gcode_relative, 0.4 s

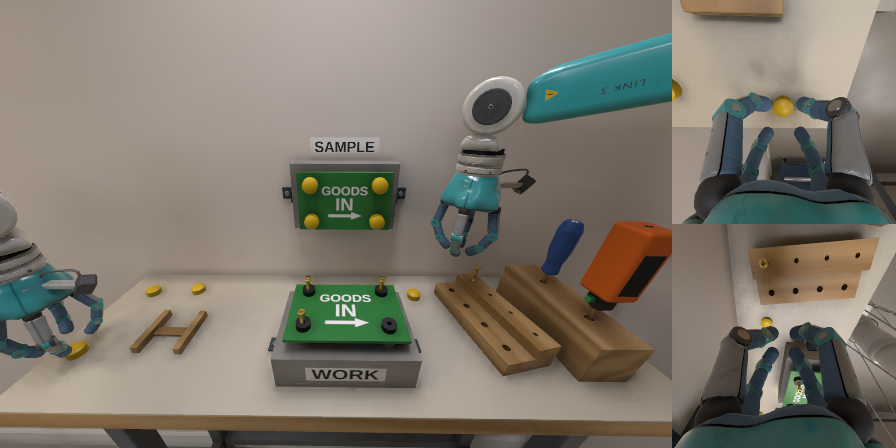R 508 -214 147, -2 0 -100, -78 62 1, 21, tips 0 -18 123, 18 0 123, 0 17 123, -18 0 123. L 411 426 38, 1 0 -100, -71 -70 0, 40, tips 0 27 123, 27 0 123, 0 -27 123, -27 0 123. Base. Head 0 25. Camera 168 0 347, 91 0 -42, 0 -100 0

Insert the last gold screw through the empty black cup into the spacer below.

T1 G91 G1 X25.9 Y-57.7 Z-17.9 A-0.3 B-0.7 C1.7 S21.5
T2 G91 G1 X0.0 Y0.0 Z0.0 A0.0 B0.0 C0.0 S39.9
